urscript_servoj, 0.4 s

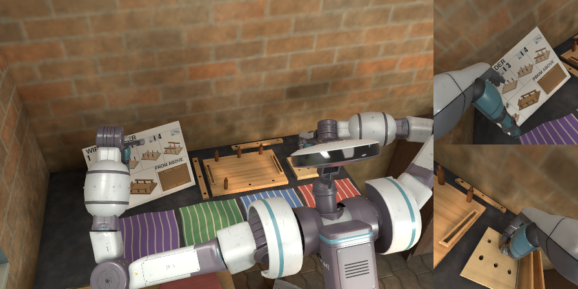R joints 139 59 -107 129 56 -71 78, 672 -189 65, 0 0 -100, 100 0 0, 8, tips 21 45 153, 30 72 154, 6 74 155. L joints 41 74 32 109 77 -93 10, 593 613 247, 0 0 -100, -100 0 0, 119, tips 21 14 152, 30 -130 154, 6 -130 154. Torso joints 289. Base. Camera -582 509 1261, 76 -17 -63, -22 -97 -1
servoj([2.4303, 1.0355, -1.8646, 2.2588, 0.9709, -1.2358, 1.3630]) # right
rq_move(239) # right
set_thumb([0.021, 0.045, 0.153]) # right
set_index([0.030, 0.072, 0.154]) # right
set_middle([0.006, 0.074, 0.155]) # right
servoj([0.7083, 1.2996, 0.5623, 1.8989, 1.3490, -1.6300, 0.1766]) # left
rq_move(0) # left
set_thumb([0.021, 0.014, 0.152]) # left
set_index([0.030, -0.130, 0.154]) # left
set_middle([0.006, -0.130, 0.154]) # left
set_torso([0.289])
set_base([0.000, 0.000, 0.0000])

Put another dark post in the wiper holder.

servoj([2.4607, 1.0314, -1.8283, 2.2597, 1.0312, -1.2625, 1.3352]) # right
rq_move(255) # right
set_thumb([0.022, 0.053, 0.151]) # right
set_index([0.029, 0.067, 0.153]) # right
set_middle([0.006, 0.070, 0.153]) # right
